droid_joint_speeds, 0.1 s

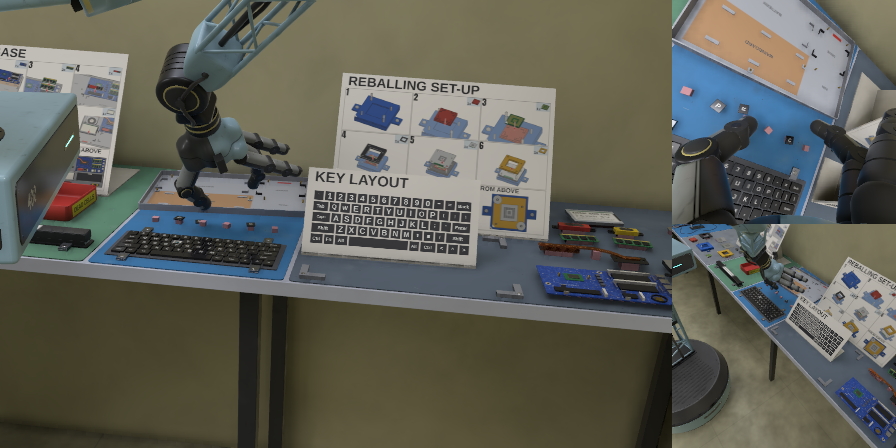R joints -11 67 58 128 43 -47 -30, 374 564 71, 25 52 -82, 92 14 37, 72, tips 0 -48 176, 30 125 157, 0 47 178, -30 125 157. Torso joints 537. Camera 330 -729 501, 18 92 -35, 98 -17 6

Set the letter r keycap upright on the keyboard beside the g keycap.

[-0.03, 0.01, 0.00, -0.02, 0.01, -0.01, 0.01, 0.53, 0.000, 0.000, 0.000, 0.000, 0.000, 0.000, 0.000, 0.000, 0.000, 0.000, 0.000, 0.000, 0.000]
